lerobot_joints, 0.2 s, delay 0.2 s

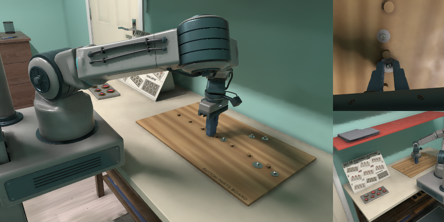R joints 62 72 70 112 -80 66 125, 517 -104 24, 0 0 -100, -98 -18 0, 15. Torso joints 512. Base. Camera -82 -683 484, 52 74 -43, 83 -56 2
{"j1.pos": 62.0, "j2.pos": 72.4, "j3.pos": 70.5, "j4.pos": 112.4, "j5.pos": -80.1, "j6.pos": 65.8, "j7.pos": 124.7, "grip.pos": 13, "t1.pos": 511.9, "forward.pos": 0.0, "left.pos": 0.0, "turn_left.pos": 0.0}

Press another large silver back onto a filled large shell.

{"j1.pos": 62.0, "j2.pos": 72.4, "j3.pos": 70.5, "j4.pos": 112.4, "j5.pos": -80.0, "j6.pos": 65.8, "j7.pos": 124.7, "grip.pos": 0, "t1.pos": 511.9, "forward.pos": 0.1, "left.pos": 0.0, "turn_left.pos": 0.0}
